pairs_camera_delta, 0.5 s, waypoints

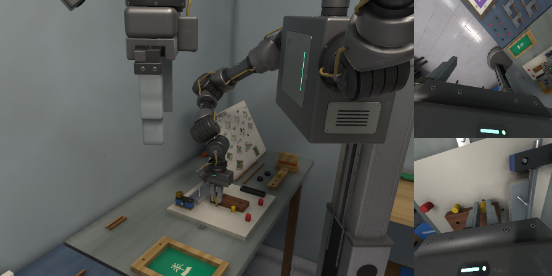R 36 227 1231, -2 94 35, -86 -19 47, 15. L -57 -27 394, -2 93 36, -2 -36 93, 110. Base. Camera 703, 2 -93 -36

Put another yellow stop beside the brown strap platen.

R: position x=+0 y=+4 z=+3 grip=-15 | L: position x=+0 y=+0 z=+0 | base forward=+0 left=+0 turn_left=+0.0
